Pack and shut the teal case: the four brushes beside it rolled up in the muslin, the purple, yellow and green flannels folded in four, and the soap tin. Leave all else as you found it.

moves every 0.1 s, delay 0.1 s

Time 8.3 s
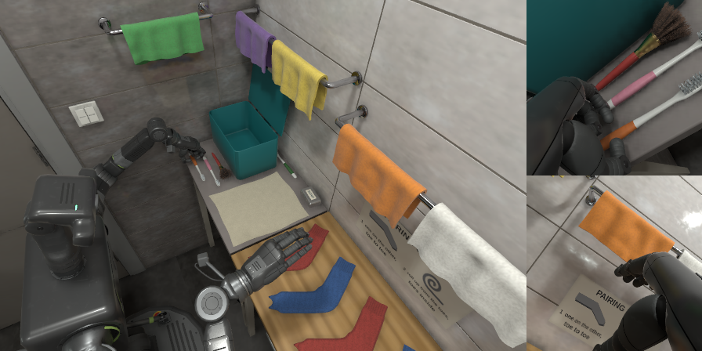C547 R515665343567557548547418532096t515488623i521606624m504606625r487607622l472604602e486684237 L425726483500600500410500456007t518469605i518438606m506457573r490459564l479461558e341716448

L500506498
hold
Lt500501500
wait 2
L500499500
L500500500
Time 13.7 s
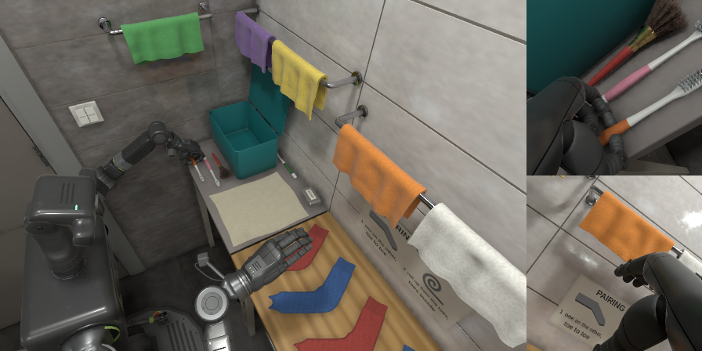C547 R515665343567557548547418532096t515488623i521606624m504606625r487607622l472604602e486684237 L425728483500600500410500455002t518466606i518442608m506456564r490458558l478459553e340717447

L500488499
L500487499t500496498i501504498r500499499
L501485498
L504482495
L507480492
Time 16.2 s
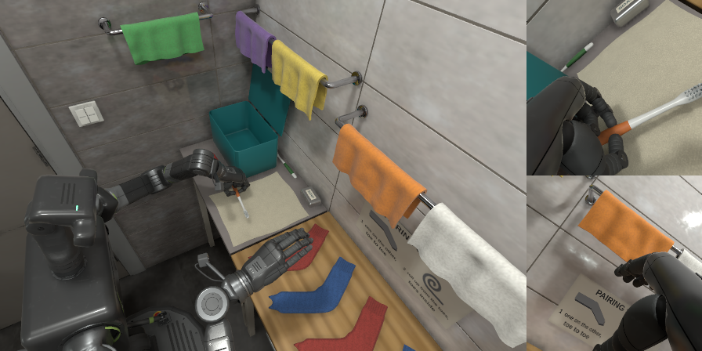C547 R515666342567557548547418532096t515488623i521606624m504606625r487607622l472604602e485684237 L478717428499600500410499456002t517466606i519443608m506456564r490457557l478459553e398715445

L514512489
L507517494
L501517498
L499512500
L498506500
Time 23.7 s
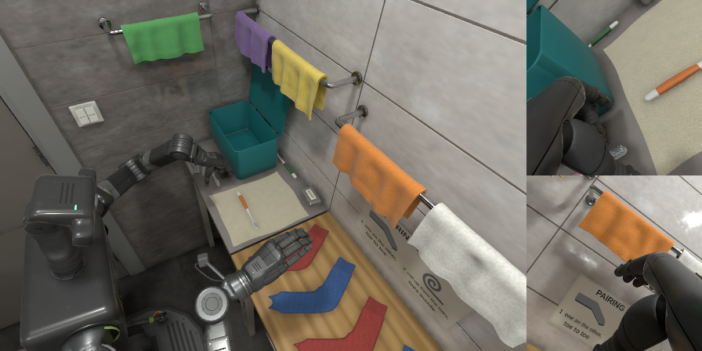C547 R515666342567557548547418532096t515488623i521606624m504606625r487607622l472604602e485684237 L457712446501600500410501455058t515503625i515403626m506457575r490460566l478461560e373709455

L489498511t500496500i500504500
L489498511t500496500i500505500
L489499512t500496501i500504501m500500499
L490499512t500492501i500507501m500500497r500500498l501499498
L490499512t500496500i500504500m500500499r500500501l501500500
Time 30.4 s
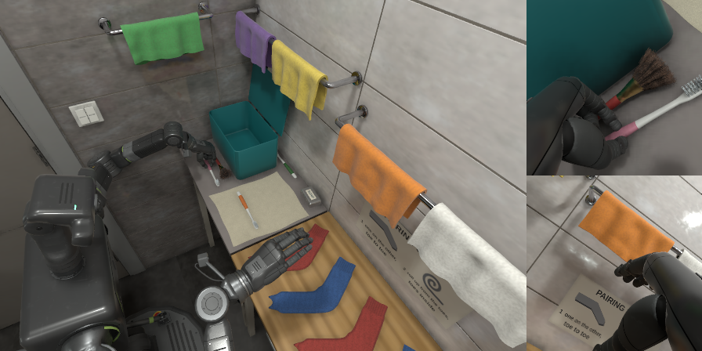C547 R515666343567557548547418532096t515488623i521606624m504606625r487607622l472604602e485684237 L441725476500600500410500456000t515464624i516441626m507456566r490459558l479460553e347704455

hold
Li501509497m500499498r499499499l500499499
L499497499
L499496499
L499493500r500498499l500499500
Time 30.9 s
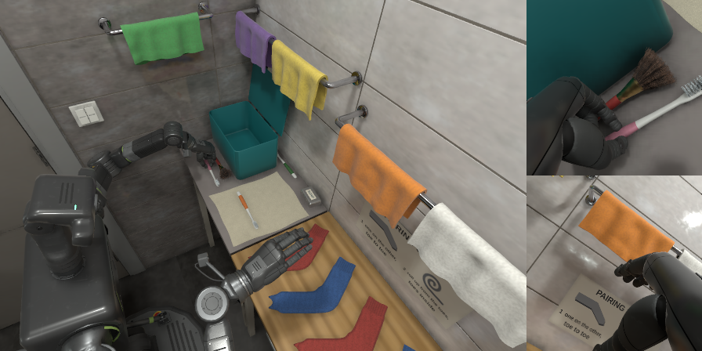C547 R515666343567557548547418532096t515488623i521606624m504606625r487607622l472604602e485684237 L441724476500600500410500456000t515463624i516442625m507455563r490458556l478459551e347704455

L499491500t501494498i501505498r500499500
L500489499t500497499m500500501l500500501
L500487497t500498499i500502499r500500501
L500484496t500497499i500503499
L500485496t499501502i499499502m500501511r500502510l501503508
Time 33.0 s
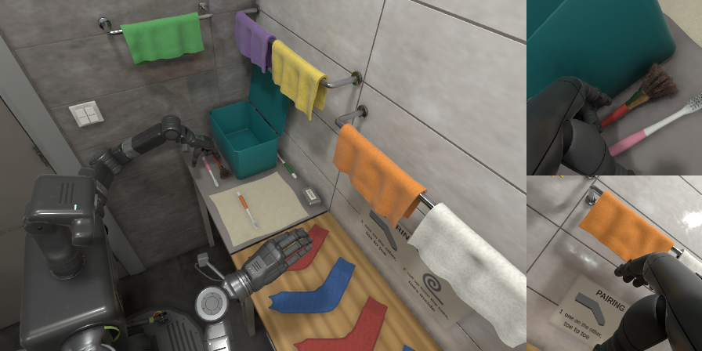C547 R515666343567557548547418532096t515488623i521606624m504606625r487607622l472604602e485684237 L441717476500600500410500456069t515511623i515398625m507456575r490459566l479461560e349702456

L499500499t500497501
L499501499t500495501i500503500
Lt500493502i500504501m500501499r500500499l500499499
L499500499t500499500i500501500r500501500l500499500
L499501500t500499500i500501500
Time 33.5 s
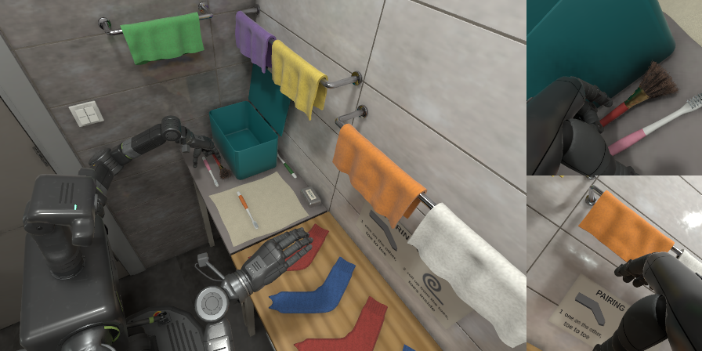C547 R515665343567557548547418532096t515488623i521606624m504606625r487607622l472604602e485684237 L441718476500600500410500456061t515505625i515401626m507457574r490460566l478461559e349702456

Lt500496501i500505501r500500499l501500500
L499500499t500498500i500503500m500500501r500499500
L499500499t500497500i500504500
L499501499t500494499
Lt500495499i500503499
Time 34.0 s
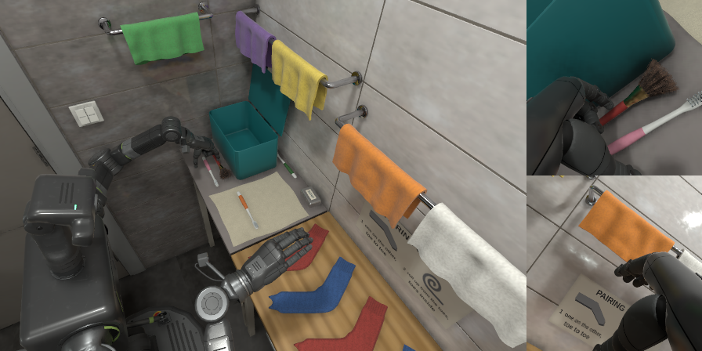C547 R515666343567557548547418532096t515488623i521606624m504606625r487607622l472604602e485684237 L441719476500600500410500456054t515501625i515406626m507457575r490459566l479461559e348702455

L499501499i500503499
L499501499t500498499i500504497
Lt500495494i500506493
L499500500t500495493i500505493
L498500500t500496493i500504492
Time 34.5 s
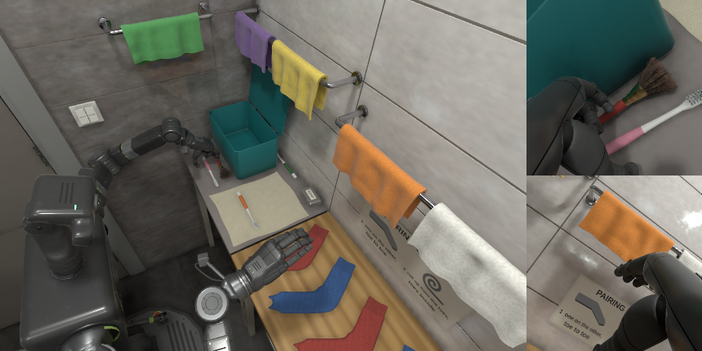C547 R515666343567557548547418532096t515488623i521606624m504606625r487607622l472604602e485684237 L441720476500600500410500456042t515493620i515415619m507457575r490459566l479461559e348702455

L498501499t500495491i500504493
L499500499t500494491i500504492
L499500499t499497498i500502500m500500499
L499501499t499500499i500500499
L499501499t501496496i501505497
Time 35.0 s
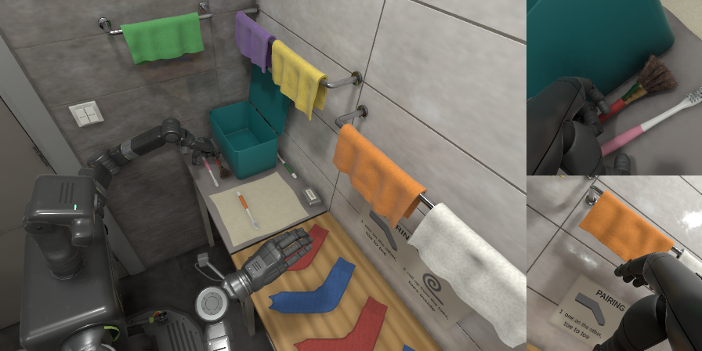C547 R515666343567557548547418532096t515488623i521606624m504606625r487607622l472604602e485684237 L440721476500600500410500456034t515487612i515419612m507457574r490459566l479461559e347702455

L499500500t501496495i501504495
L499500500t501493496i500503497m500500501
L499500499t500497499i500503499
L499500499t501495500i501505500
L499500499t501497500i501505500
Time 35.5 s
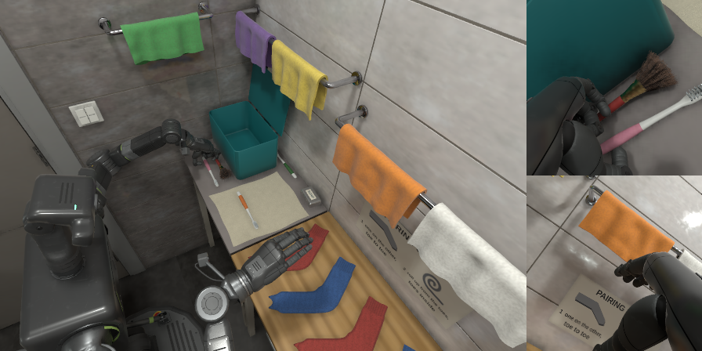C547 R515666343567557548547418532096t515488623i521606624m504606625r487607622l472604602e485684237 L440722476500600500410500456024t516480607i516426608m507457575r490459566l479461559e347703455

L499501499t501495500i501505500
L499502499t500498500i500505500
L499504499i500505500
L499507499t500498500i500503500
L499509499t500497500
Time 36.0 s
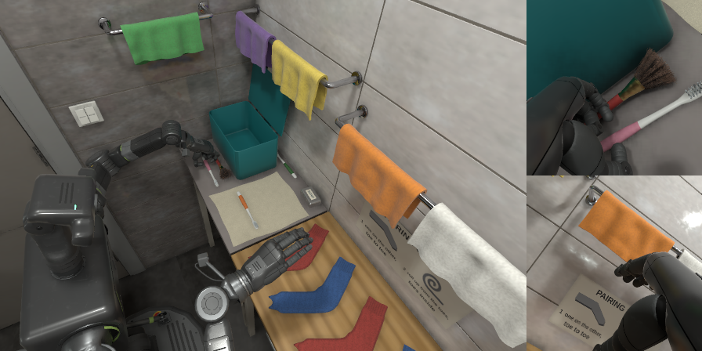C547 R515666343567557548547418532096t515488623i521606624m504606625r487607622l472604602e485684237 L440724476500600500410500456016t517476607i517434608m507457575r490459566l479461559e346703455

L499510499
L499510499t500499499i500503499m500500499r500500499
L500508499t501498499i500501500r500501500
L500505499i500502499
Li500499500m499500500
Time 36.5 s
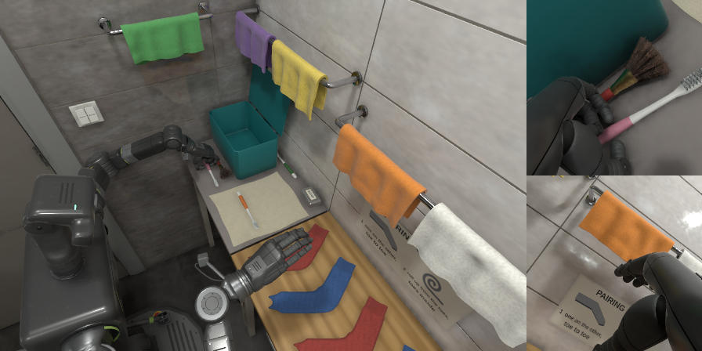C547 R515666343567557548547418532096t515488623i521606624m504606625r487607622l472604602e485684237 L440729476500600500410500456011t517472606i518435607m507457574r490460566l479461559e345705454

L499500499
hold
hold
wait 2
L499499499
L499500499
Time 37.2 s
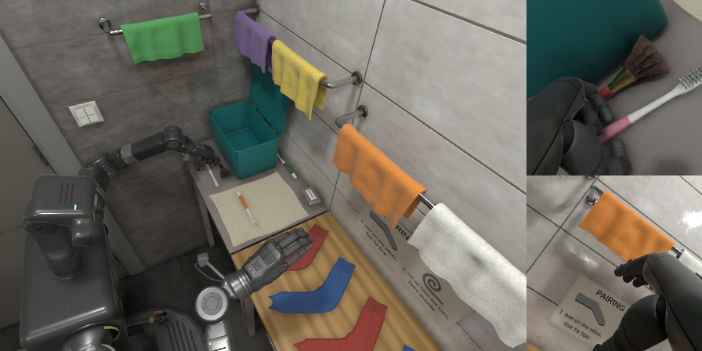C547 R515666343567557548547418532096t515488623i521606624m504606625r487607622l472604602e485684237 L440729476500600500410500456011t518472606i518435607m506457574r490460566l479461559e344705454

L500500499
L500500499
Li500499501
hold
L499500499
Li499499501
hold
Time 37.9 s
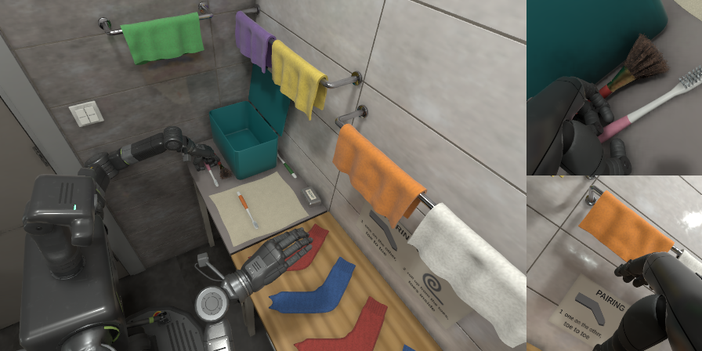C547 R515666342567557548547418532096t515488623i521606624m504606625r487607622l472604602e485684237 L440730476500600500410500456011t518472606i517434607m506457574r490460566l479461559e344705454

hold
Li500500501
Lt500496501i500504501
hold
Lt500496500i501505500
Li501505500
Lt500498500
Lt500498500i500504500
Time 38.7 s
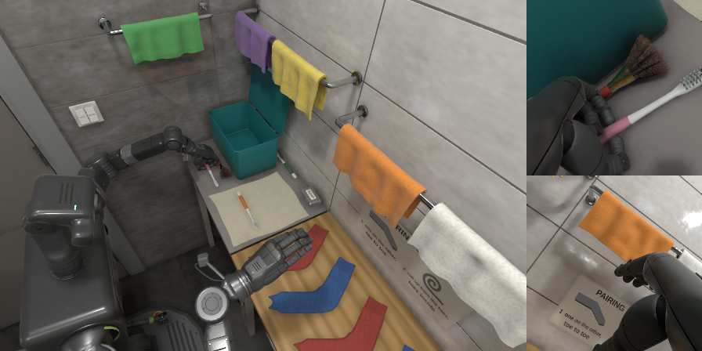C547 R515666342567557548547418532096t515488623i521606624m504606625r487607622l472604602e485684237 L440730476500600500410500456004t518467606i519440607m506457574r490460566l479461559e344705454

L499500499t500502500i499500500
Lt500499499i500502499m500499499r500499498l500500499
Lt500498498i500503498m501500497r500500497l500500497
Lr500500497
Lt500497499i500504499m500500497r500500497l500500497
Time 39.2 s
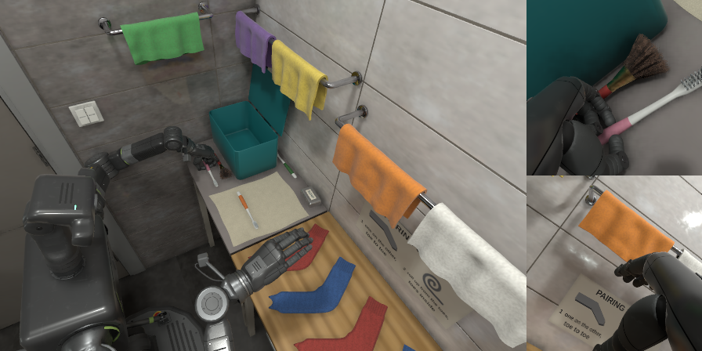C547 R515666343567557548547418532096t515488623i521606624m504606625r487607622l472604602e485684237 L440730476500600500410500456003t518466606i518441607m507457571r490460563l479461557e344705454

Lm500500497r500500497
Lm500500497r500500497l500499498
Lm500500497r500500497l501499498
Li501504499m500500497r500499498l500499498
hold
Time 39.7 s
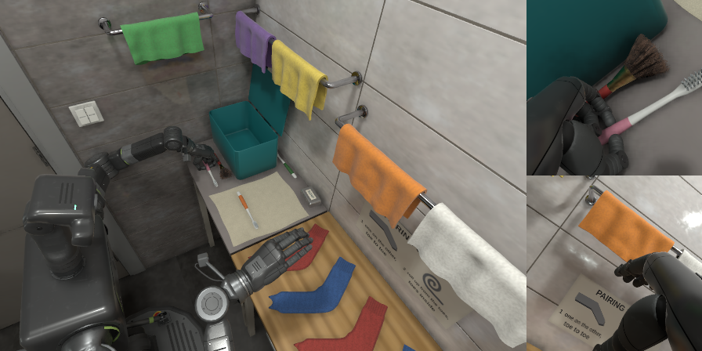C547 R515666342567557548547418532096t515488623i521606624m504606625r487607622l472604602e485684237 L440730476500600500410500456002t517466606i518442607m506457566r490460559l479459553e344705454

hold
L500498499m500499499r500499499l500499499
L500496499
L500492499
L499489500r499499499
L499488499t501496499
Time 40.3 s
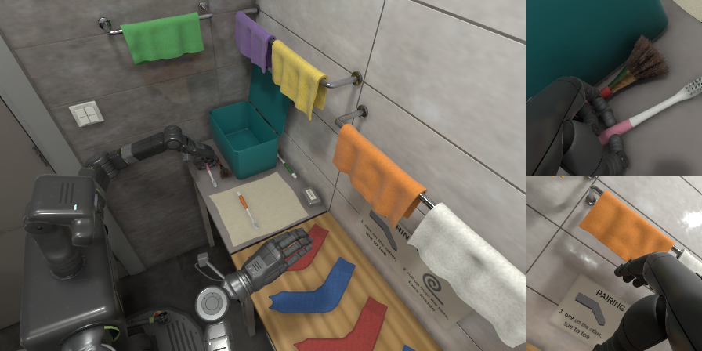C547 R515666343567557548547418532096t515488623i521606624m504606625r487607622l472604602e485684237 L440728476500600500410500455002t517466606i519442607m507456565r490459558l478458552e345704454

L500488499
L500486498
L500483496
L501481492
L504480487
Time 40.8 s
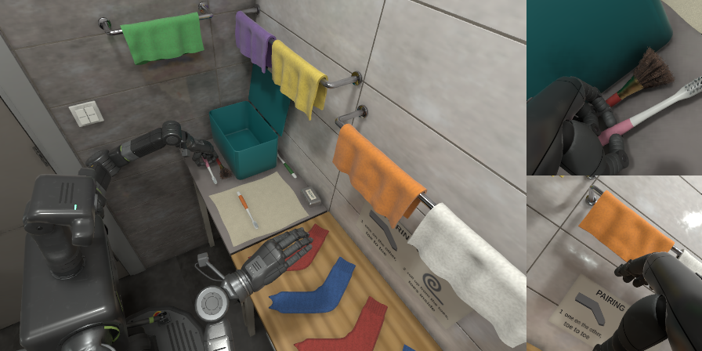C547 R515666343567557548547418532096t515488623i521606624m504606625r487607622l472604602e485684237 L440722475500600500410500455002t518466607i519442607m507456565r490458557l478458552e347702455

L509484479
L513489471
L517493465
L518494461
L519495461
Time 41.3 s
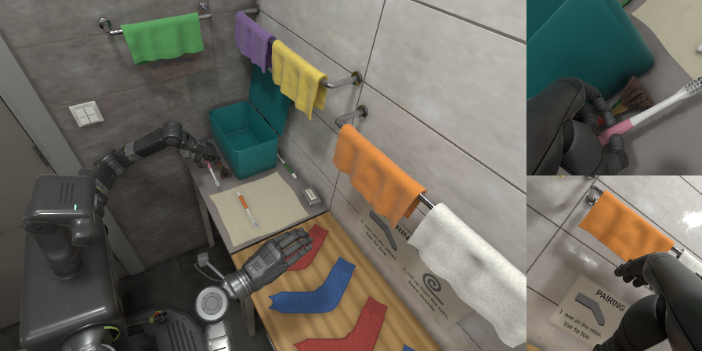C547 R515666343567557548547418532096t515488623i521606624m504606625r487607622l472604602e485684237 L446716463500600500410500456002t518466607i519442607m507456565r490458557l478458552e357705456

L520495461
L522497463
L524499465
L527501467500501500500
L528501469
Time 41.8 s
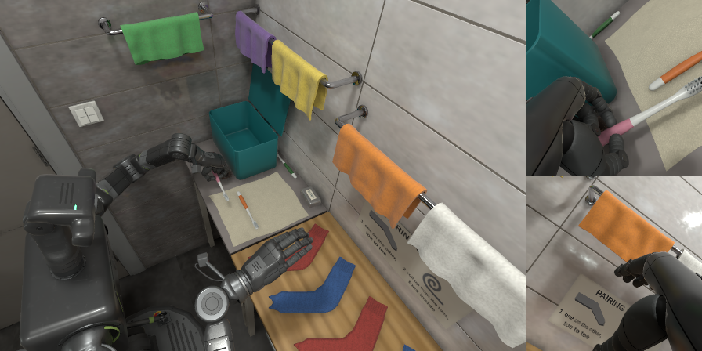C547 R515666342567557548547418532096t515488623i521606624m504606625r487607622l472604602e485684237 L457715444500600500410500456002t518466607i519442607m507456565r490458557l478458552e375710454

L529502469
L529502469
L528503469
L526504472
L519509478
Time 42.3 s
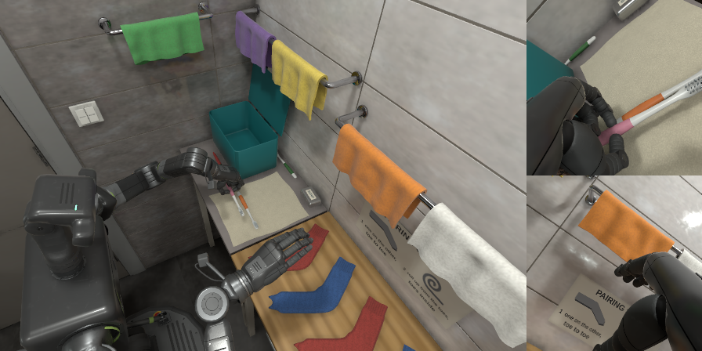C547 R515666342567557548547418532096t515488623i521606624m504606625r487607622l472604602e485684237 L472717429499600500410499456002t518466607i519442607m507456565r490458557l478458552e394713447

L512513486
L505514494
L501512498
L499507500500500499500
hold
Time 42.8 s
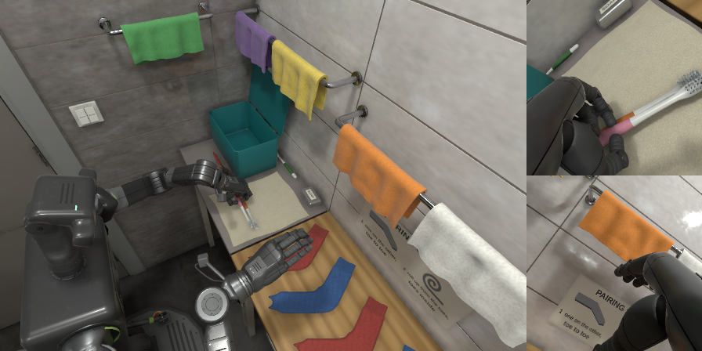C547 R515666342567557548547418532096t515488623i521606624m504606625r487607622l472604602e485684237 L477723424500600500410500456002t518466607i519442607m507456565r490458557l478458552e396717445

hold
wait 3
L498499501
hold
hold
hold
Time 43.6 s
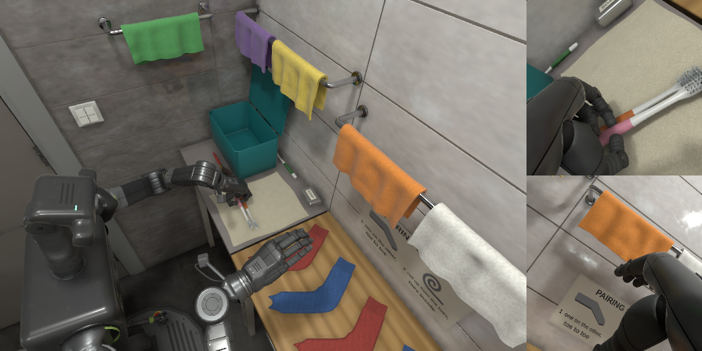C547 R515666342567557548547418532096t515488623i521606624m504606625r487607622l472604602e485684237 L477723424500600500410500456002t518466607i519442607m507456565r490458557l478458552e395717445

L500502499
L500504498
L500505497500499501500
L499505497
L499503498500500500500
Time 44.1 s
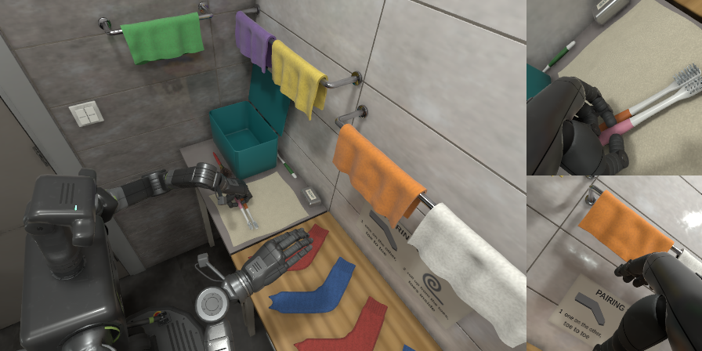C547 R515666342567557548547418532096t515488623i521606624m504606625r487607622l472604602e485684237 L477726423499600500411499455002t518466607i519442607m507456565r490458557l478458552e396718445

hold
hold
Lt500497499i500503499
Lt500499500i500501500
Lt500501500i500499500
Lt500501500
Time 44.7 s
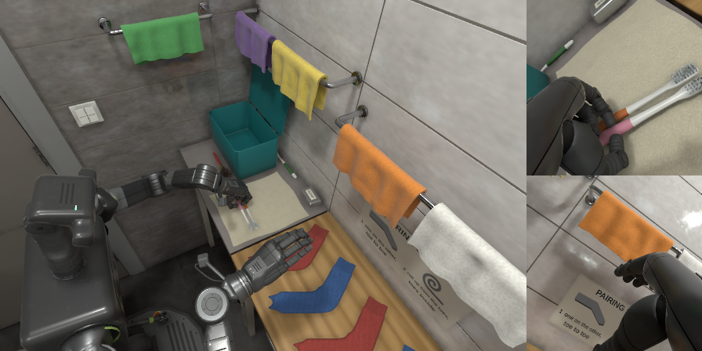C547 R515666342567557548547418532096t515488623i521606624m504606625r487607622l472604602e485684237 L477726423500600500410500456002t518466607i519442608m507456565r490458557l478458552e395718445

Lt500502500i500498500
Lt500503500i500497500
Lt500506501i499493500m500500502r500500502l500500502
Lt500505500i499493500m500501505r500500503l500502504
Lm500500506r500501504l500501503
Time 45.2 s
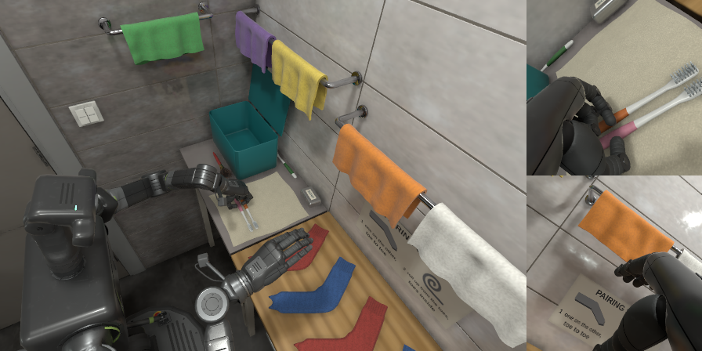C547 R515666342567557548547418532096t515488623i521606624m504606625r487607622l472604602e485684237 L477726423500600500410500456010t518471607i518436608m507456566r490458559l478458553e395718445

Lm500500506r500500504l501502503
Lm500500504r500500502l501501503
Lm500500503r500500502l501501503
Lr500500502
Ll500500502
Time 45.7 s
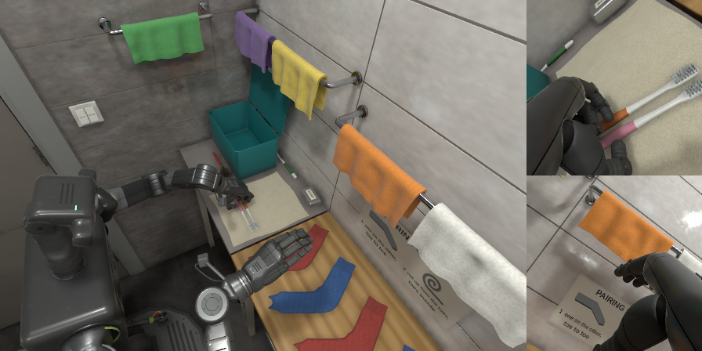C547 R515666342567557548547418532096t515488623i521606624m504606625r487607622l472604602e485684237 L477726423500600500410500456014t518473607i518433608m506456574r490459564l479461559e395718445

Lr500500501
Lr500501501
L499497499t499501500
L499494499r500501501
L499489500t499502500i499498500
L498485500
L496484503t500504500i499496500
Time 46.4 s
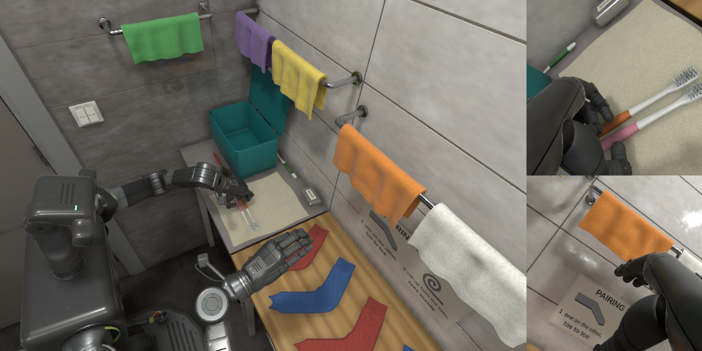C547 R515666342567557548547418532096t515488623i521606624m504606625r487607622l472604602e485684237 L477723423500600500410500456016t517475607i517432608m506456574r490460566l478461560e397716445

L493486506
L489489511t500504500i500496500
L486490513t500504500i500496500
L485491515t499504500i499495500
L485491516t499504500
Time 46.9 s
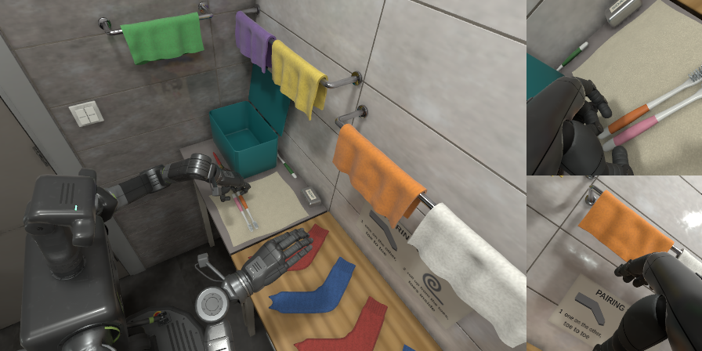C547 R515666342567557548547418532096t515488623i521606624m504606625r487607622l472604602e485684237 L472717428500600500410500456025t517481607i517425608m506456574r490460566l478461560e393714448

L485491516t499504500i499496499
L485491515t499504502i499496502
L485491515t499504504i499496504
L485492515t499504504i499496505
L486492514t500503505i500496506
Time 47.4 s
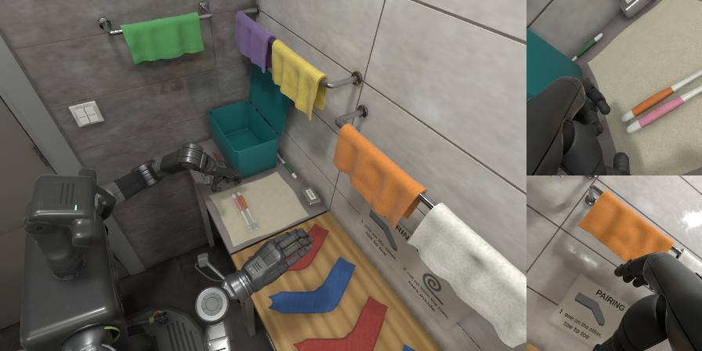C547 R515666342567557548547418532096t515488623i521606624m504606625r487607622l472604602e485684237 L465713436500600500410500456035t515487610i515419612m506456574r490460566l478461560e385711452

L489494511t500502503
L493496506t500501502
L496497502t500501502
hold
L499499500t500501501
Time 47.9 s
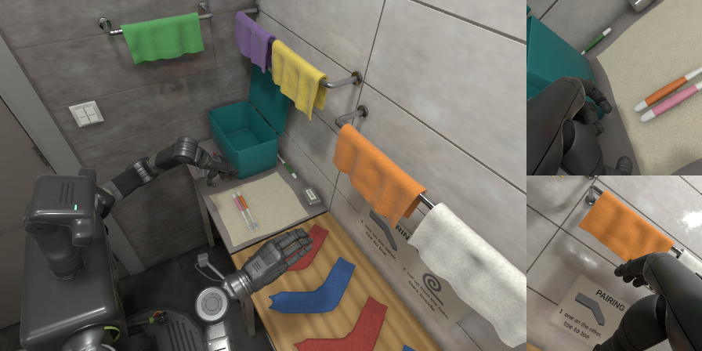C547 R515666342567557548547418532096t515488623i521606624m504606625r487607622l472604602e485684237 L462712440500600500410500456039t515490615i515416616m506456574r490460566l478461560e382710453

hold
L499499501t500502502i500499502
L495498506
L490497514t500502503i500498504
L484496523t500502504i500497504
L480495530500500499500i500498503
L478495533t500503505i500497505
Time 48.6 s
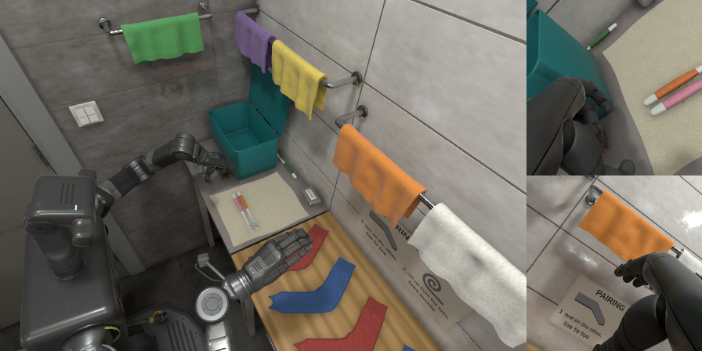C547 R515666342567557548547418532096t515488623i521606624m504606625r487607622l472604602e485684237 L457711446500600500410500456044t515493619i515412621m506456574r490460566l478461560e373708455

L478496534t500501503i500499503
L479499535t500504503i500496503
L482503535t501502502i500499501
L484507536t502506501i500496501e473491501
L486508535t500502500i500499500
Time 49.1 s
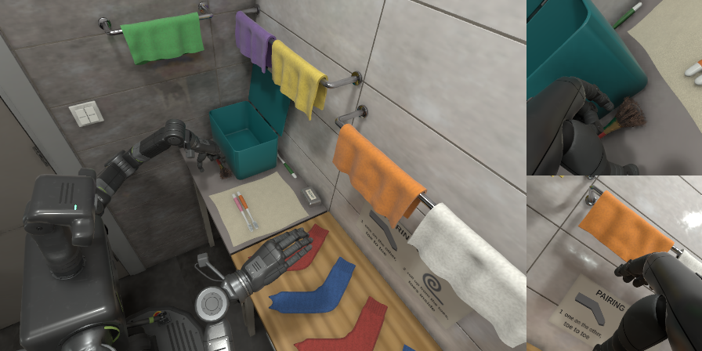C547 R515665342567557548547418532096t515488623i521606624m504606625r487607622l472604602e485684237 L448711464500600500410500456051t515498624i515408625m506456574r490460566l478461560e358704456

L488507529t499504500i500496500
L491505521
L495502511i500498500
hold
L499499499
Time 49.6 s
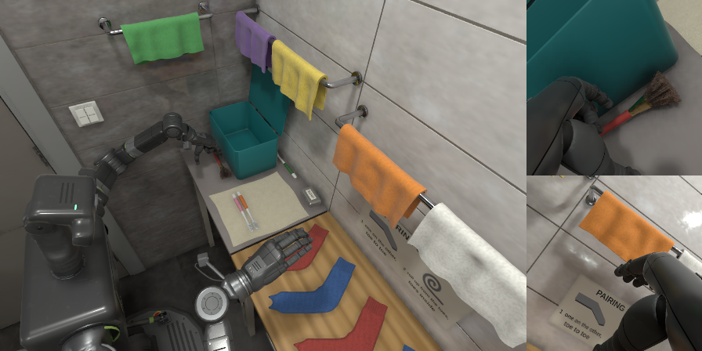C547 R515665343567557548547418532096t515488623i521606624m504606625r487607622l472604602e485684237 L443714476500600500410500456057t515502624i515404625m506456574r490460566l478461560e353703456

hold
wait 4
L500499498
hold
hold
hold
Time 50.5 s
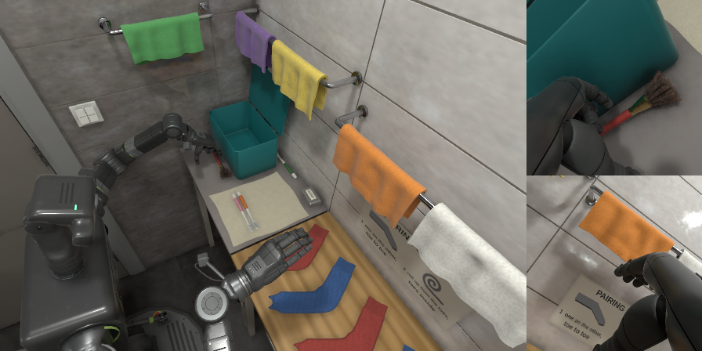C547 R515666343567557548547418532096t515488623i521606624m504606625r487607622l472604602e485684237 L443714476500600500410500456058t515502624i515404625m506456574r490460566l478461560e353703456

L501502499
L502507499
L503512499
L503514498
L502514498
L501512499
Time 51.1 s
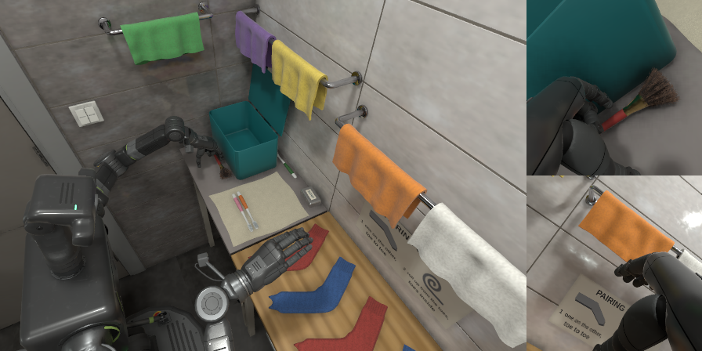C547 R515666343567557548547418532096t515488623i521606624m504606625r487607622l472604602e485684237 L445720475500600500410500456057t515502624i515404625m506456574r490460566l478461560e352705455

L500508499
L499505499
hold
hold
hold
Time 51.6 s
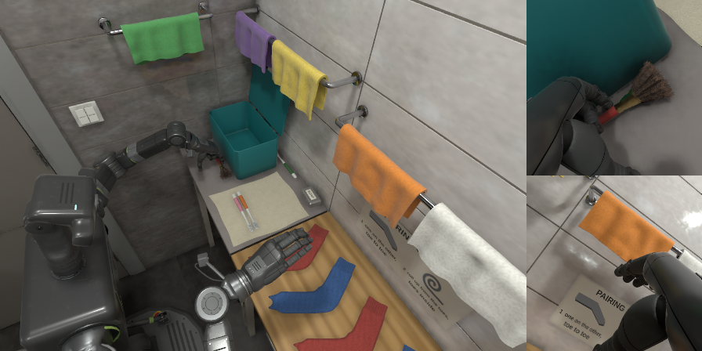C547 R515665343567557548547418532096t515488623i521606624m504606625r487607622l472604602e485684237 L445723475500600500410500456057t515502624i515404625m506456574r490460566l478461560e351706455

L499499499500500501500t500499500i500501500
Lt500494501i500506501m500500498r500500498l501500498
Lt500496500i500504500m500500501r500500501l501500500
L500499499t500497500i500503500m499500500r501500500l500500499
Lt500501499i500499499m500500501r500500501l500500501
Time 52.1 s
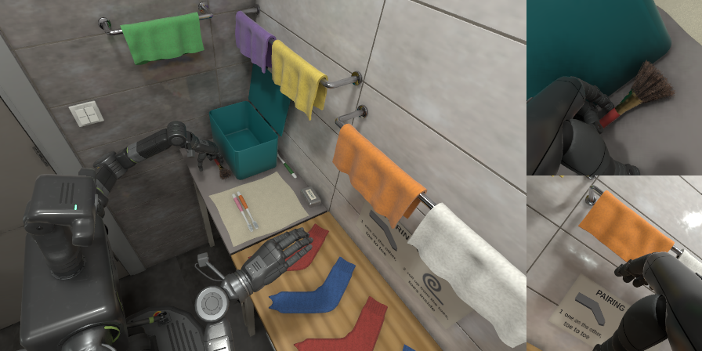C547 R515666343567557548547418532096t515488623i521606624m504606625r487607622l472604602e485684237 L445724475499600500410500456051t515498625i515408626m506456574r490460566l479461559e352706455

Lt500498499i500503497
L499499500t500496497
L499500500t500494500i500506501m500500499r500500499l500500499
L499501499t500500499i500501497m500500501r500500501l501500500
L500502499t500498495i500504493r500500501
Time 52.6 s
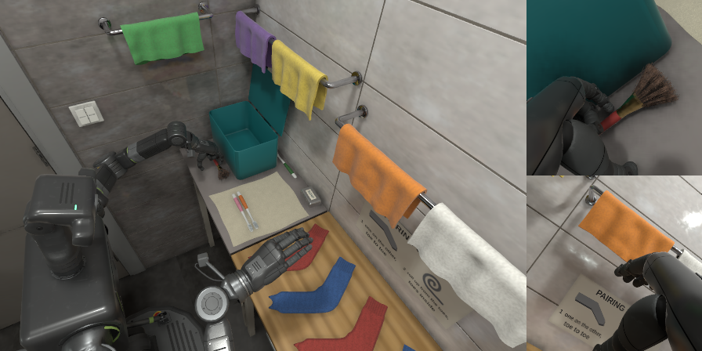C547 R515666343567557548547418532096t515488623i521606624m504606625r487607622l472604602e485684237 L445724475500600500410500456044t515494623i515414624m506456574r490460566l479461559e352706455

L500502499t500497493m500500501r500500501
L500503499t500497493i500503493
L499503499t500497496i500501500
L499502499t500495499i500504499m500500498r500500498l500500498
L500501499t500497494i500502495m500500499r500500499l499500500
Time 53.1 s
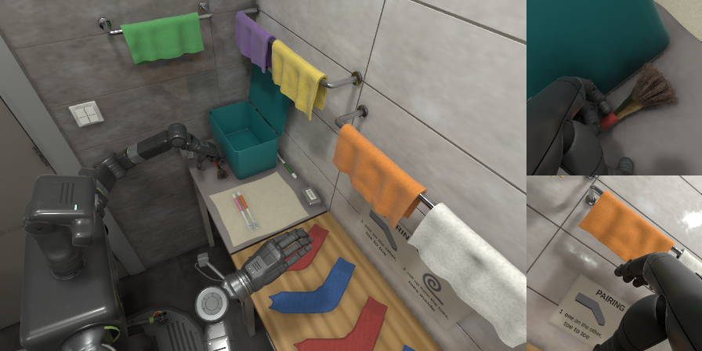C547 R515666343567557548547418532096t515488623i521606624m504606625r487607622l472604602e485684237 L445726475499600500410499456037t515489615i515418616m506456574r490460566l479461559e351706455

L500502500t500498500i500502499l500500499
L500502500t500501498i500499498m500500501r500500501l500500501
L500502499t501497494i501503495
L499501499t501497493
L499501499t501497495i501503496
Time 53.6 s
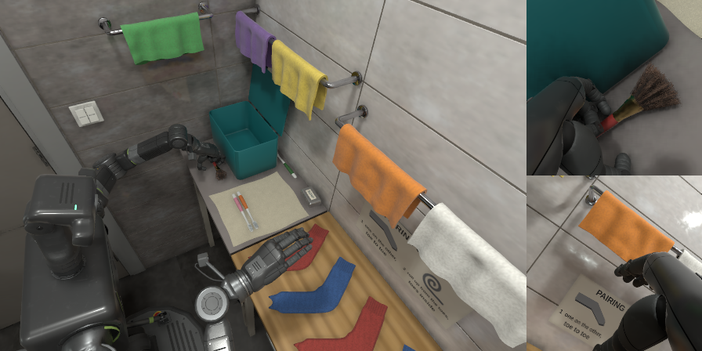C547 R515666343567557548547418532096t515488623i521606624m504606625r487607622l472604602e485684237 L445728475500600500410500456030t516484608i516423609m506456574r490460566l479461560e351707454

Lt500499500m500500499
Lt500499500m499500500
Lt500498500i500502500
Lt500497499i500503500m500501500r500500499
L500499499t500496499i500504499m501500497r500500497l500500498
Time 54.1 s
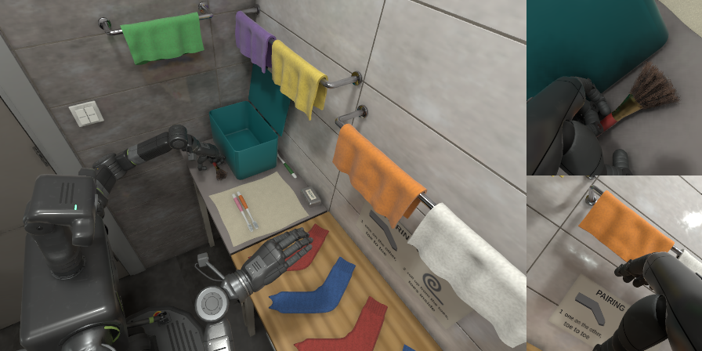C547 R515666343567557548547418532096t515488623i521606624m504606625r487607622l472604602e485684237 L445728476500600500410500456026t516482607i516425608m506456574r490460566l479461560e351707454

Lt500499500i500501500m501500500r500499500l501500500
Lt500498499i500502499m500499500r500499500l500500499
L499499499t501500500i500501501m500500502r500500502l500500501
Lt500500499i500501500r500500501
L499499499t500498499i500503499m500500498r500500498l500500499
